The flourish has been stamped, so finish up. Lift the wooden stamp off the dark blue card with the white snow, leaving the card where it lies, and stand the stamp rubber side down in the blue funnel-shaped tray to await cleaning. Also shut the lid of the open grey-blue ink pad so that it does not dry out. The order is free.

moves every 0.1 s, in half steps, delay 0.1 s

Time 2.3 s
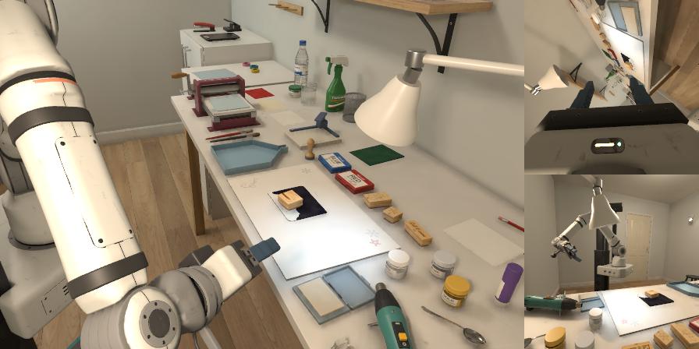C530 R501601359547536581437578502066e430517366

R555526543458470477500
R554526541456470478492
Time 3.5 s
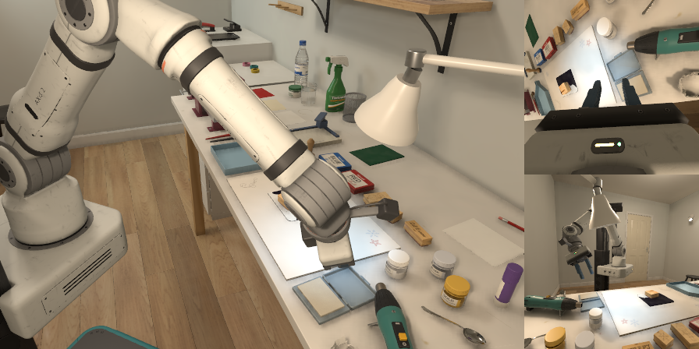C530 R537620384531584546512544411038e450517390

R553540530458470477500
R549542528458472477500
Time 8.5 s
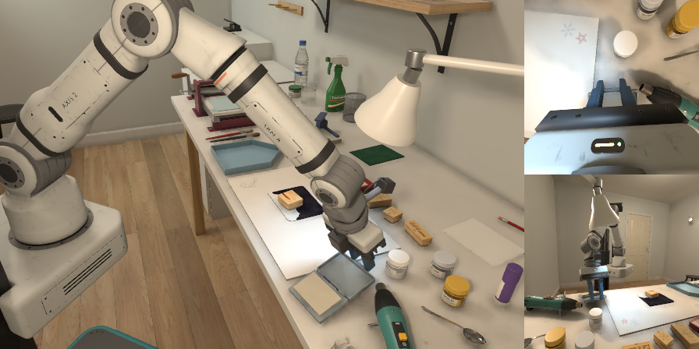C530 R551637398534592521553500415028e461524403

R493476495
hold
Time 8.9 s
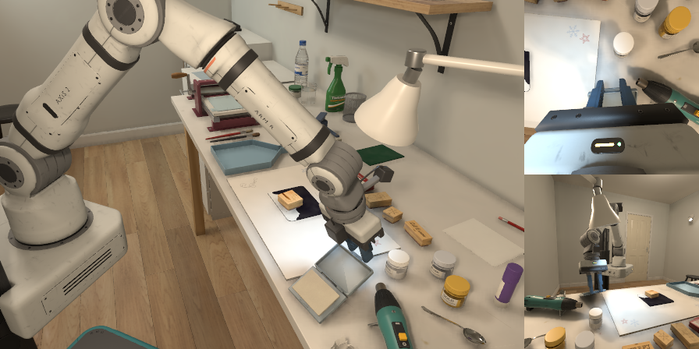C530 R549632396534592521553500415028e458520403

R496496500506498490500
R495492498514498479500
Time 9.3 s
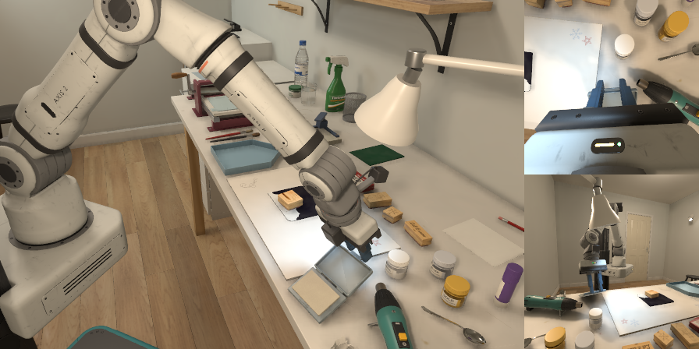C530 R549631396540588525553500415028e456519401

R492490493519500472500
R490492494518500470500
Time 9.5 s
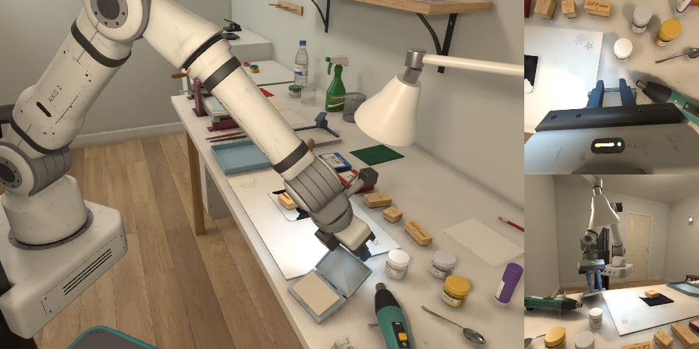C530 R547629396551579533553500415028e454518398

R489492492520500469500
R488492491520500469500
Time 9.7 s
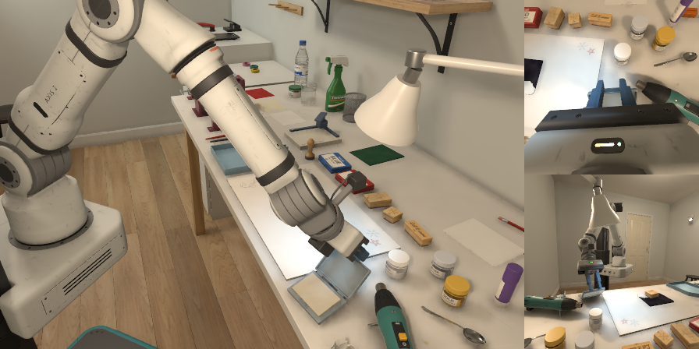C530 R546629395560571538553500415028e453518395

R488496491518500470500
R486498492518500470500
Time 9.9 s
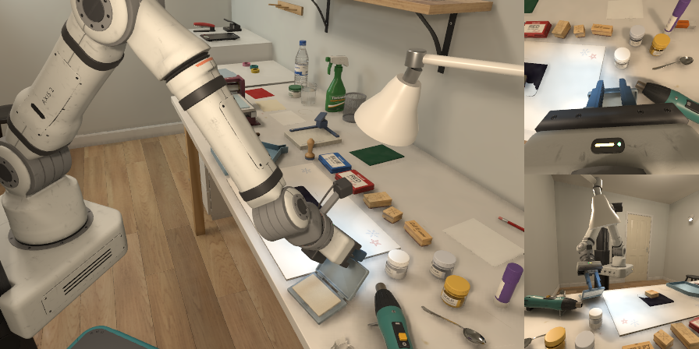C530 R545628394565563541553501415028e453518393

R488498491515500474500
R488498491514500479510
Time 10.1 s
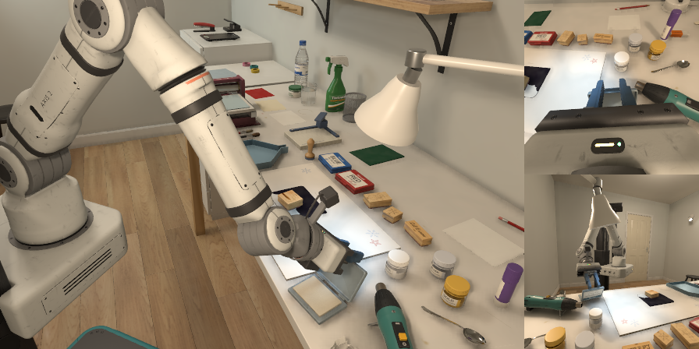C530 R544628393572553545553500415028e454520390

R493500495508500489500
R497500499503500496500
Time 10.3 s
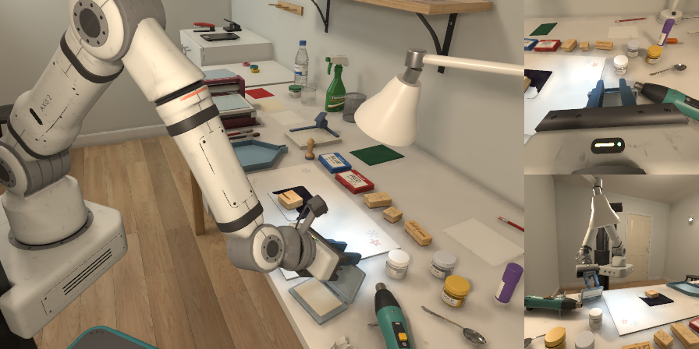C530 R542628392577543548553500415028e455523386

hold
R501500502
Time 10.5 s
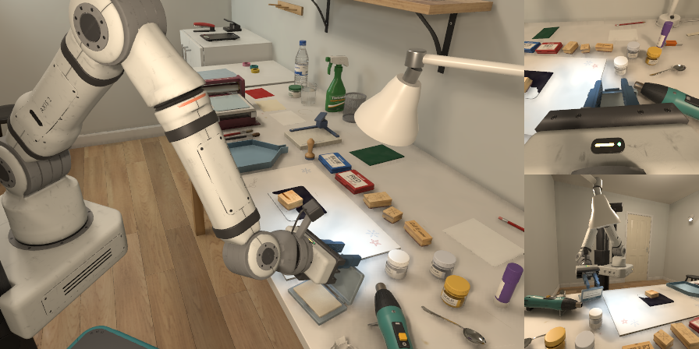C530 R542628392577542548553500415038e455523386

R506498503494500510500
R511496508486500521500
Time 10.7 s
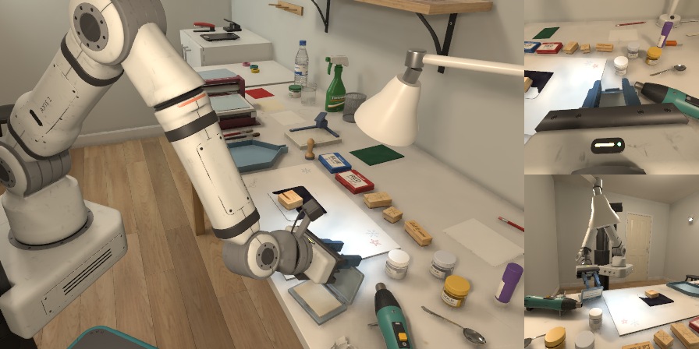C530 R542628392576543548553500415038e454522387

R513498511483500527500
R513506511482500530500
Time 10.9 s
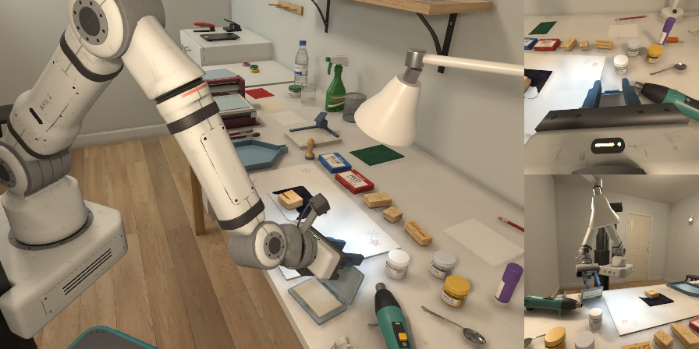C530 R543627393573550546553500415038e453521389

R514510508482500530500
R514514508481500528500
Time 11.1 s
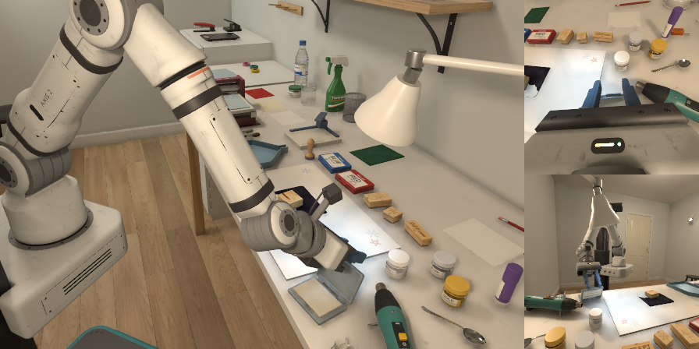C530 R545628394567561542553501415038e453519392

R511520508481500528500
R507522505482500530500
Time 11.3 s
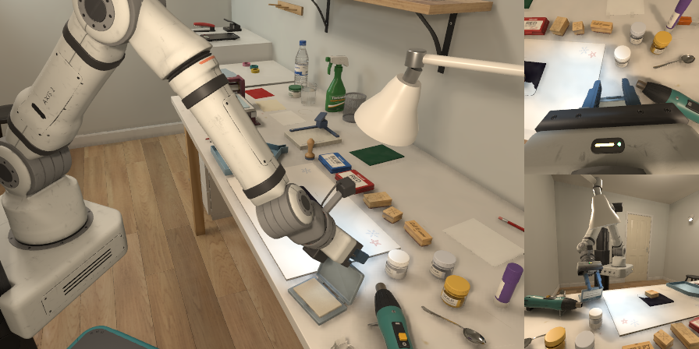C530 R546629395560570538553500415038e454518395

R505520502483500527500
R503518501486500521500
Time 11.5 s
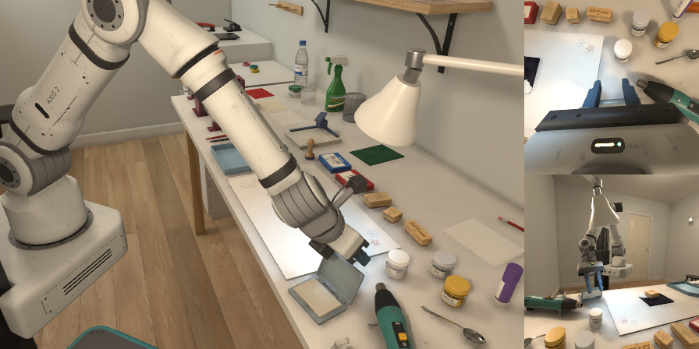C530 R547632395552579533553501415038e455519398

R500510500492502511500
hold
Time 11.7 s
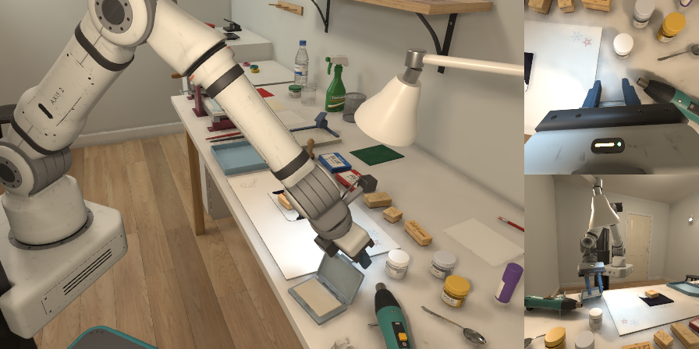C530 R548634395544585528553500415038e457520400

hold
R500500500
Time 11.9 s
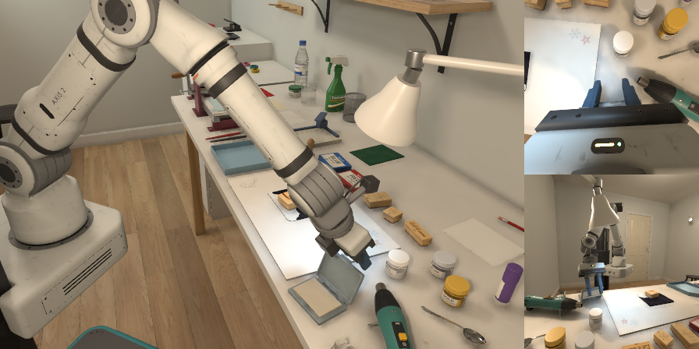C530 R548634395544586527553500415038e457520400

R497500499
R487498493499500503500
R476494486
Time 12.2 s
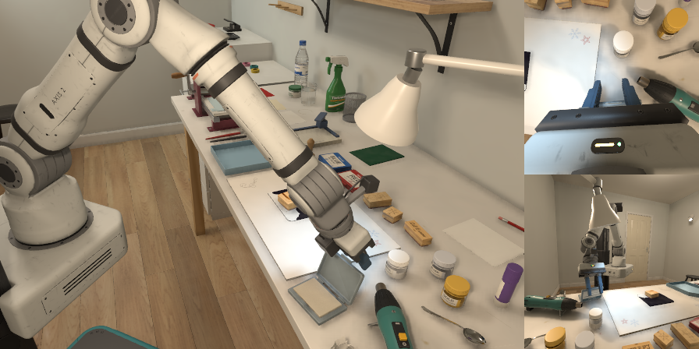C530 R547634395544586527553500415038e457520400

R473488483499500503500
R473484483497500504500
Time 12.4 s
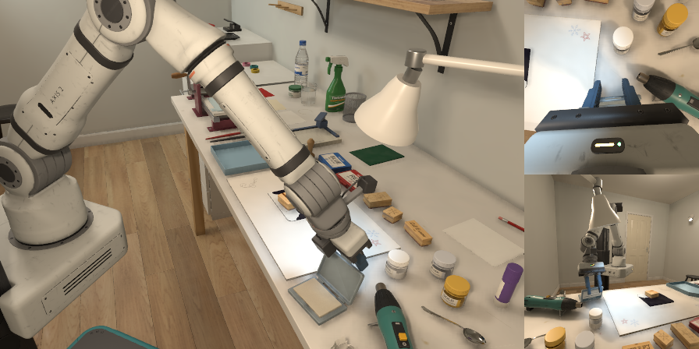C530 R545634394543586527553500415038e455519399

R472486481496500505500
R469488480497498506500
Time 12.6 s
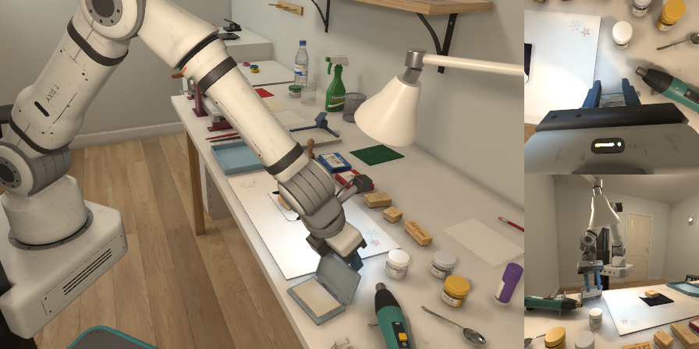C530 R541631392542587526553500415038e452516399

R466492480497500506500
R465496478497500506500
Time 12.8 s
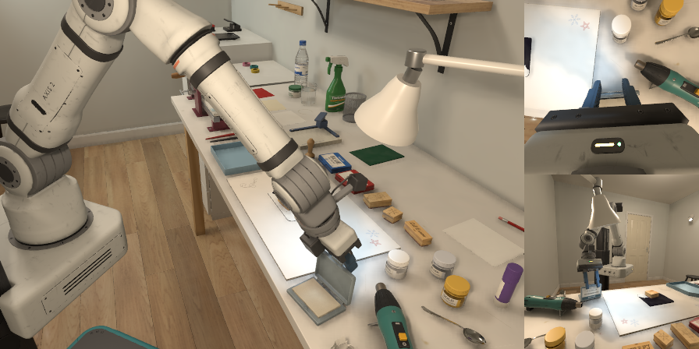C530 R538630389540588525553500415038e450514398

R462506475
R458516473497500504500
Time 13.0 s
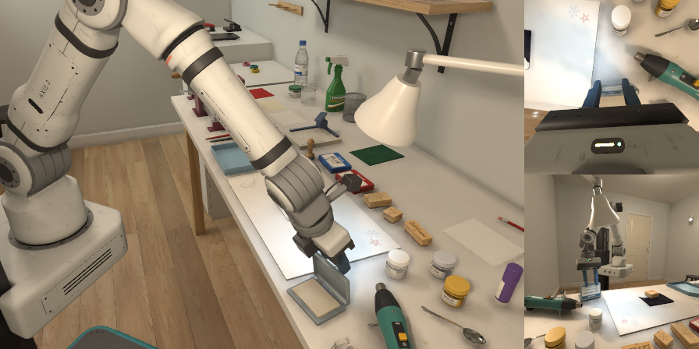C530 R535630388538589524553500415038e449514398

R460528476
R466536480
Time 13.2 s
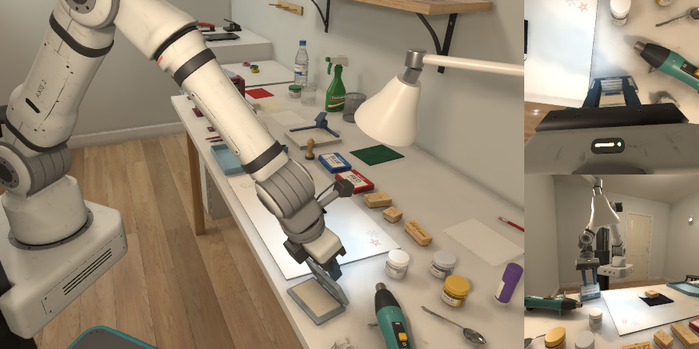C530 R529632384537590523553500415038e447513395

R475540484
R482538487
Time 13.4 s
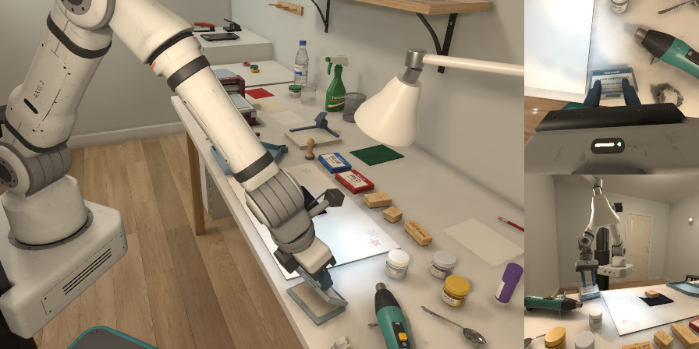C530 R526636383537590523553500415038e448514394

R489534492
R494528497
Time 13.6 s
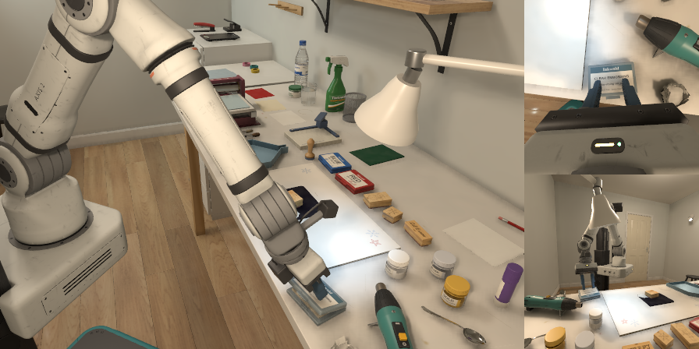C530 R524640381537590523553500415038e449515393

R496514497
hold
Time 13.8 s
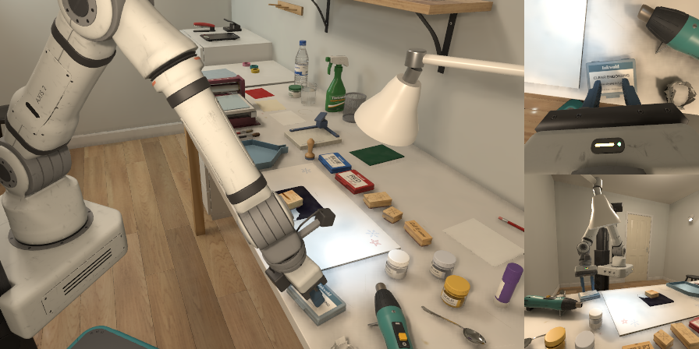C530 R524643381537590523553500415038e450517392

hold
hold
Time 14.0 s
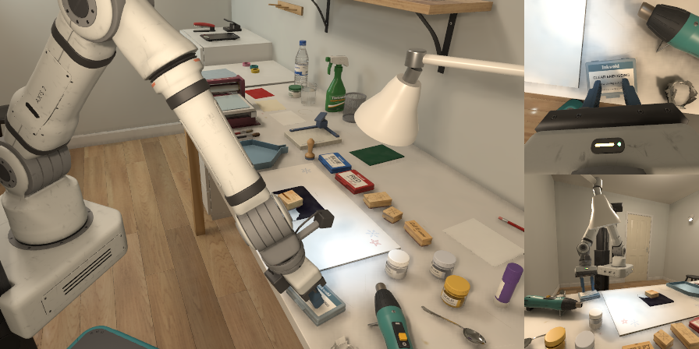C530 R523643380537590523553500415038e450517392

R499484510500500500503
R496464523498500501509
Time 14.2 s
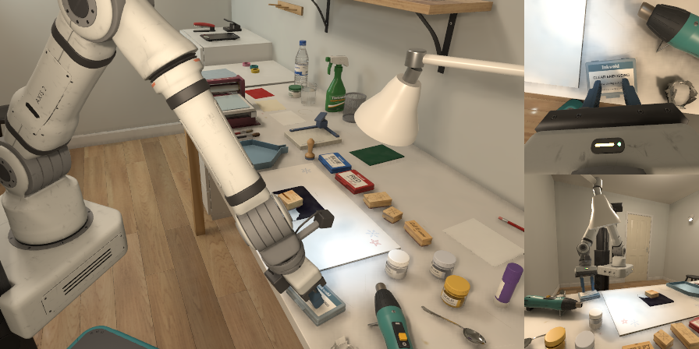C530 R523642381537590523553500415038e449516392

R494450547
R491450571499500503515
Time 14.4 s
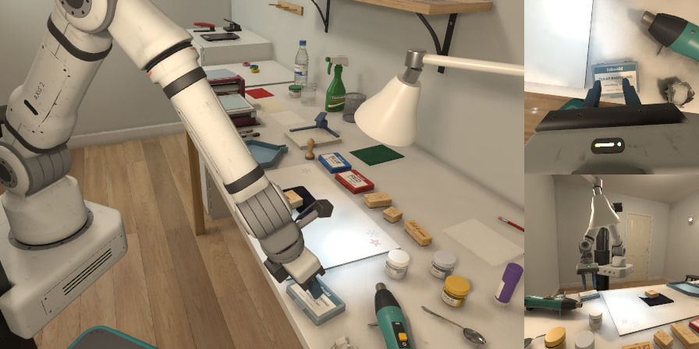C530 R523638384537590523553500415043e448514394

R489458588499500503500
R487466598499500503506
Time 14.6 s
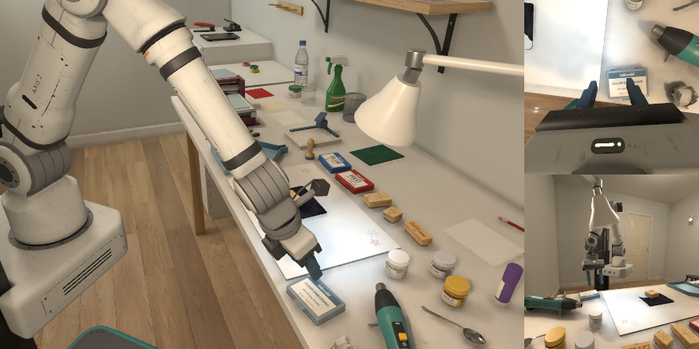C530 R522633392536591522553500415053e444510399

R487474602499500503500
R487480602499500503506
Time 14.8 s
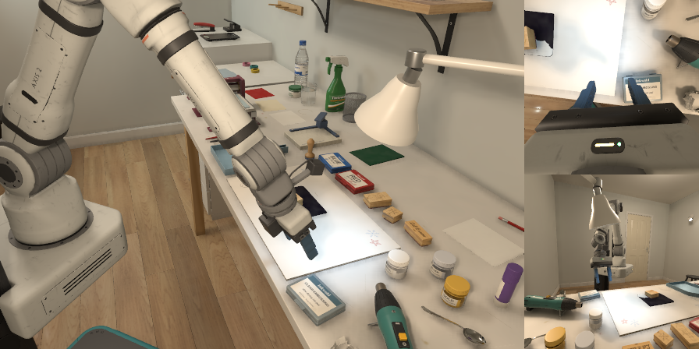C530 R521629403535591521553500415059e441507405

R487484602499500503500
R487488602499500503506
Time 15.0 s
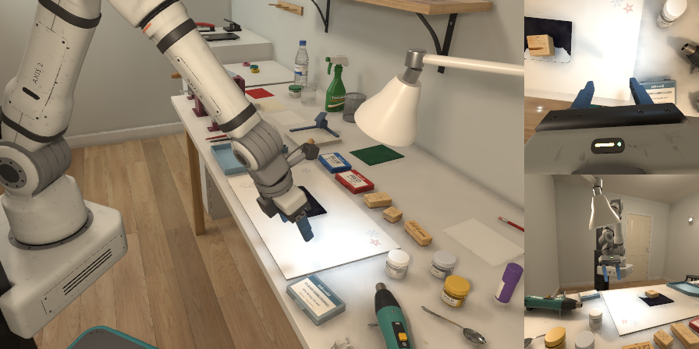C530 R519627414535592521552500415065e439504411

R488492604499500503500
R488496604500500504500
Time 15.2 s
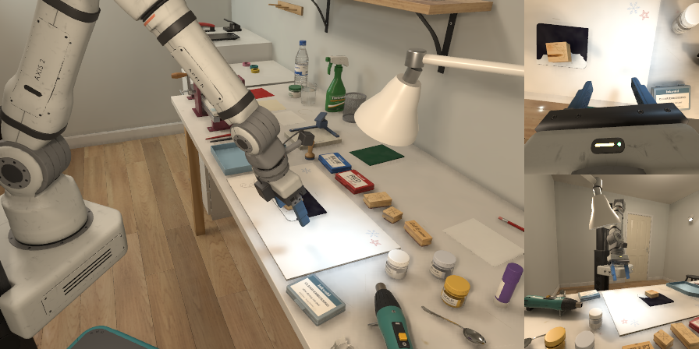C530 R518626426534592520552499415071e437503416

R488500604
R490504603499500503500
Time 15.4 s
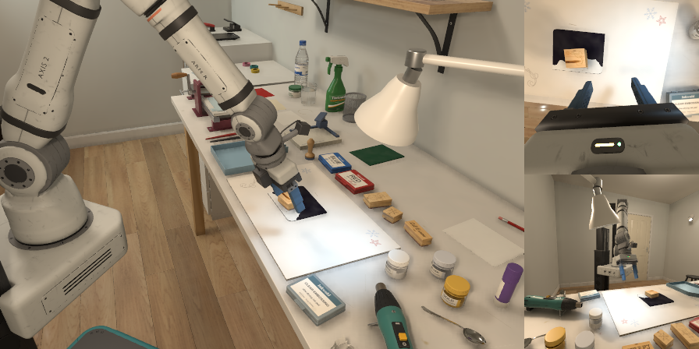C530 R516626440532593520552500415071e435502424

R493510597499500503500
R497516586499500503500
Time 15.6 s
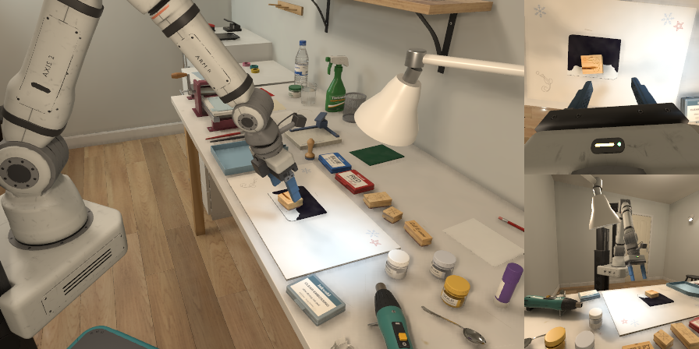C530 R515627450531593519552500415071e436503429

R498520560
R500520538
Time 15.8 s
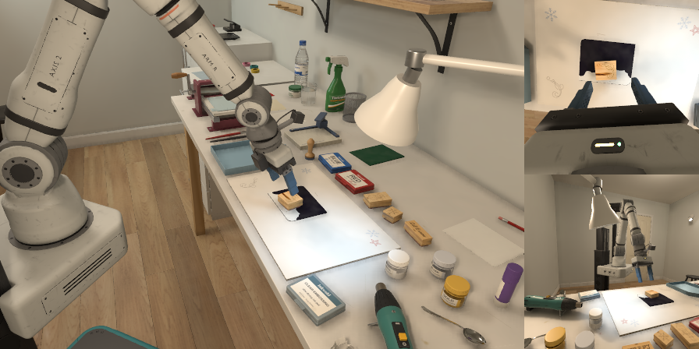C530 R515630458531593518552500415071e438504432

R501512518
hold
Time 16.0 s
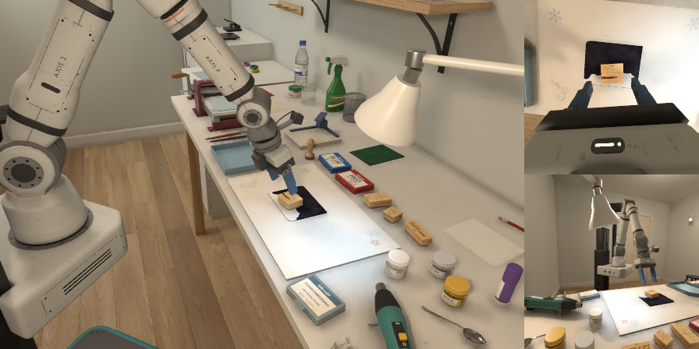C530 R515631460531593518552500415071e439505434

hold
hold
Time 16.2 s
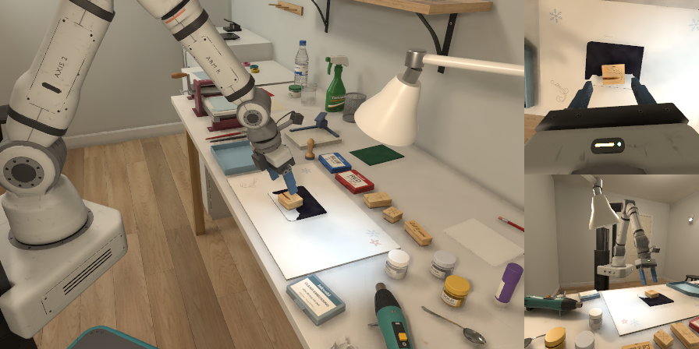C530 R515631460531593519552500415071e439505434

R507520501500504500500
R515538503500506500500
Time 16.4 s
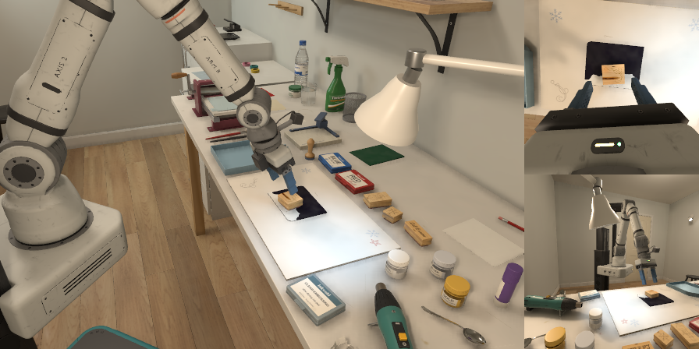C530 R516632460531593518551500414071e440506434

R517546507
R515544506
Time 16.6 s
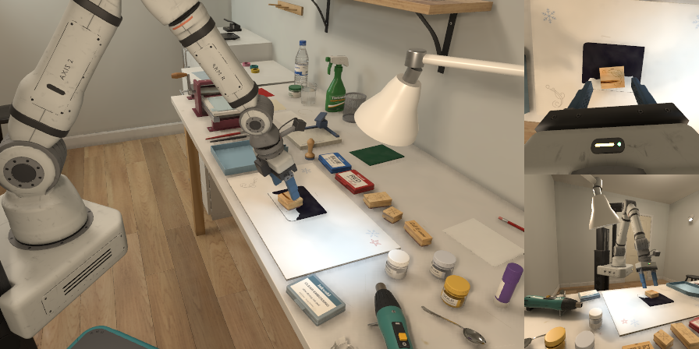C530 R518638461531593518550500413071e445509435

R513538507
R512532505
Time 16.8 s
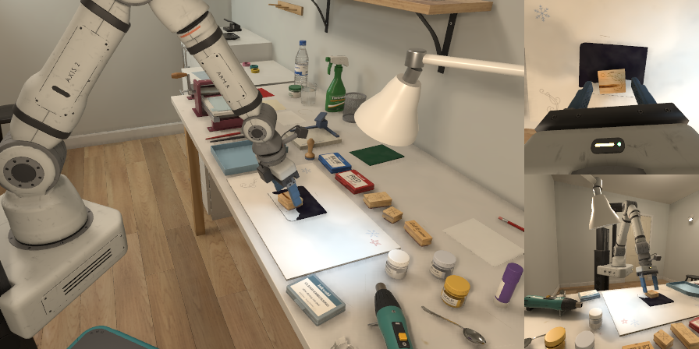C530 R519641461531593518550500413071e447510436

R506518503
hold
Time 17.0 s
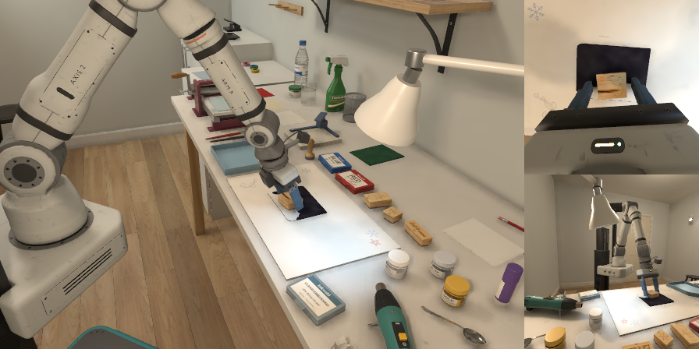C530 R520644462531593518550500413071e450513437

hold
R500498500500502500471
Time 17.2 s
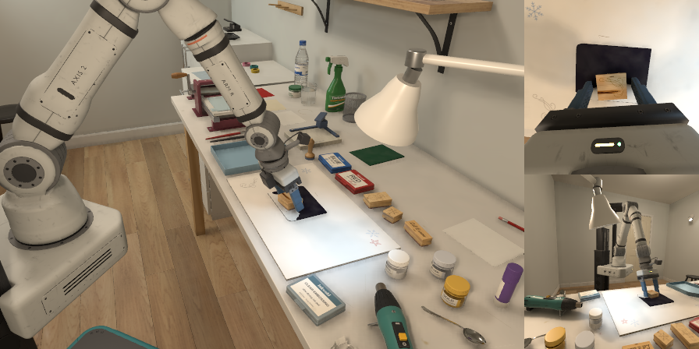C530 R520645462531593518550500413071e450513437

hold
hold
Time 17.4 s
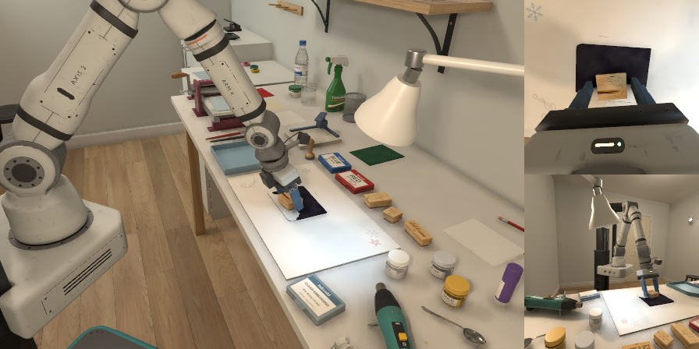C530 R520644462531593518549500413065e450513437

hold
hold
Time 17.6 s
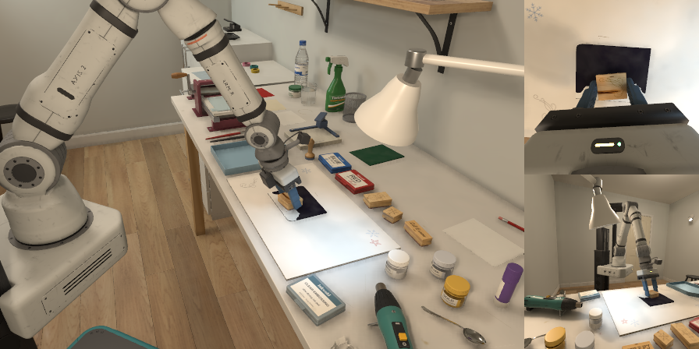C530 R520644462531593518549500413050e450513437

hold
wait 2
R497484504500498500490
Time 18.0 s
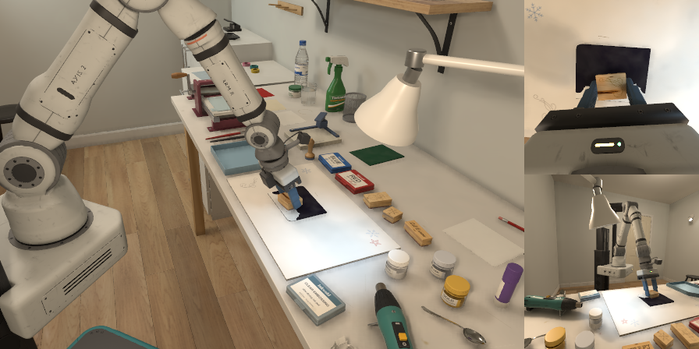C530 R520644462531593518549500413050e450513437

R492466511
R481454533
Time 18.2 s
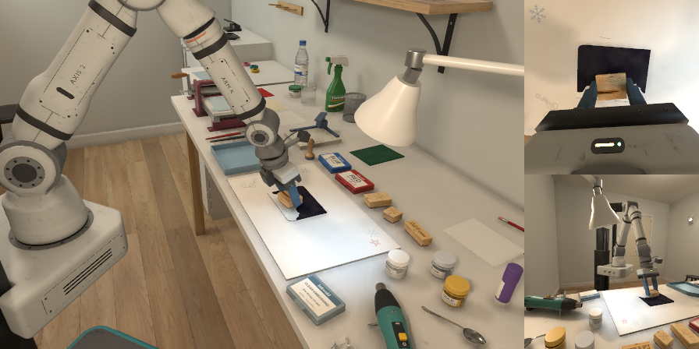C530 R520642462531593518550500413050e449513437

R473454556
R463464575501498502500
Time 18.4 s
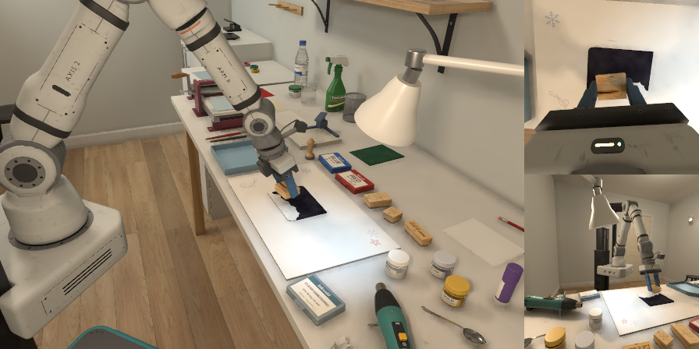C530 R517636469531593518550500413050e443508439

R456472586501496502500
R454480591
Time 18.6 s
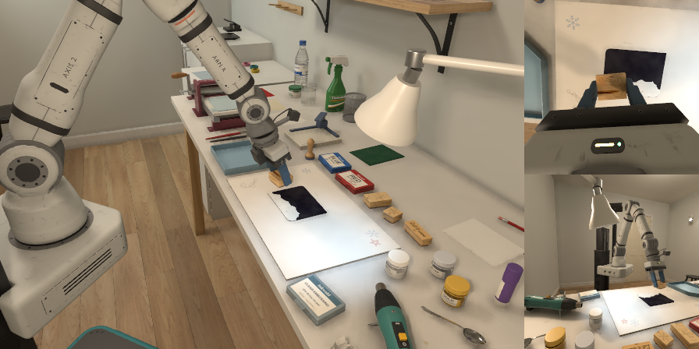C530 R513633475531593518551500414050e441508441

R453486594500498500500
R453490594500496500500
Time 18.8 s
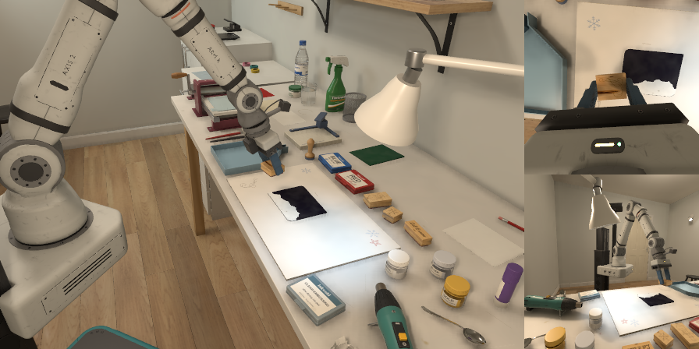C530 R507631488531593518552500414050e436506447

R453494594
R453500594
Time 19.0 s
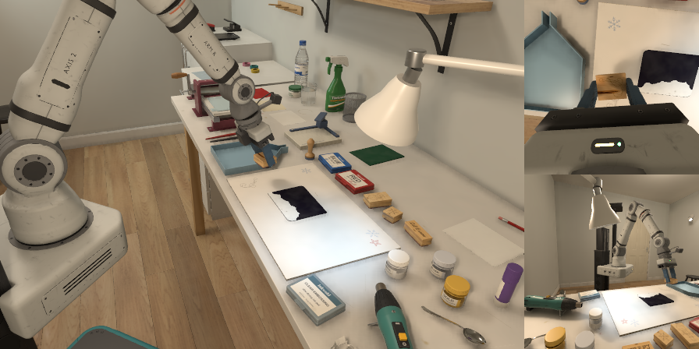C530 R503631495531593518553499415050e434506449

R453504594503498501500
R453506594501496502500
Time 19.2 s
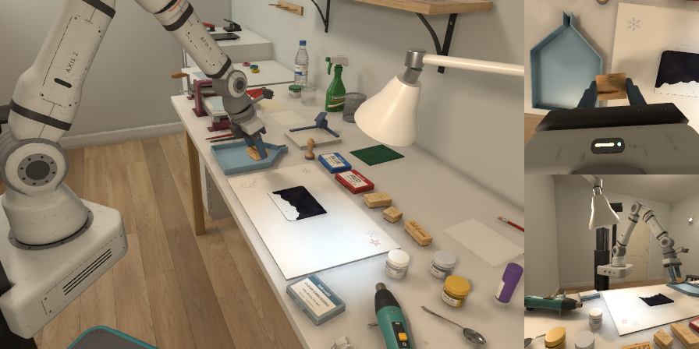C530 R498631506531593519553499415050e432507454

R454510591500496500500
R457518585
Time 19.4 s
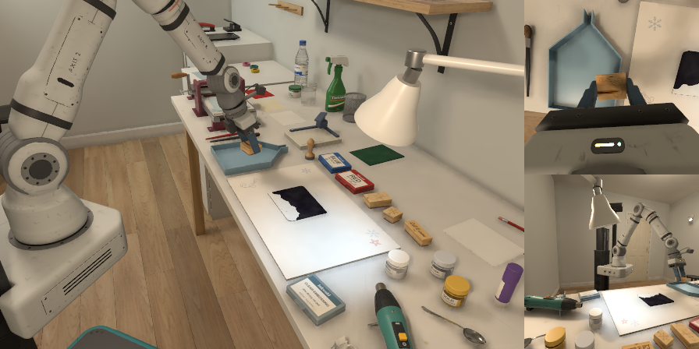C530 R493632516530594519554500416050e430508459

R462526573503498501500
R473528551
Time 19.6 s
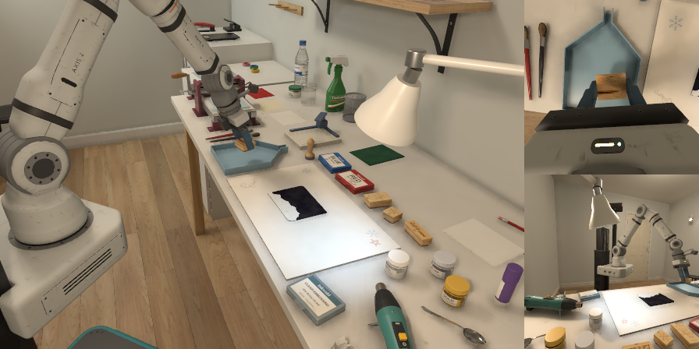C530 R489634525530593519555499416050e429510464

R484526529500498500500
R493516513
